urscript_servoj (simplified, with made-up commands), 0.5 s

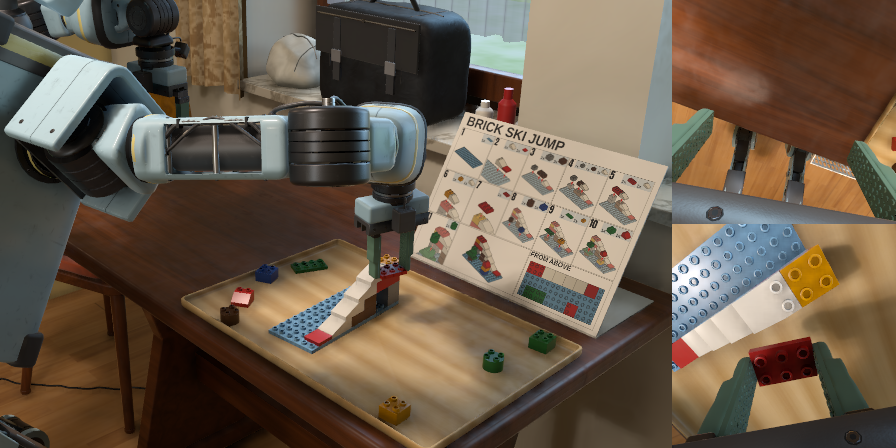R joints -22 105 37 104 96 -73 -43, 449 -479 109, 0 0 -100, 91 -41 0, 47. L joints 130 19 -85 106 102 -96 87, 430 31 245, 0 0 -100, 0 -100 0, 110. Torso joints 379. Base. Camera -591 -1144 711, 74 55 -39, 60 -80 2
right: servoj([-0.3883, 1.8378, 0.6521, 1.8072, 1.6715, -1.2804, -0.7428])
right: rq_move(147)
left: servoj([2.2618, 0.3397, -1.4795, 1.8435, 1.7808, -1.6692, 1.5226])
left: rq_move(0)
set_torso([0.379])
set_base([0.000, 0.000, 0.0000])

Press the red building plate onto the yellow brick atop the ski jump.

right: servoj([-0.5210, 2.0188, 0.7403, 1.7109, 1.7611, -1.2157, -1.0433])
right: rq_move(170)
left: servoj([2.2592, 0.3398, -1.4812, 1.8443, 1.7789, -1.6673, 1.5229])
set_torso([0.380])
set_base([0.000, 0.000, -0.0001])
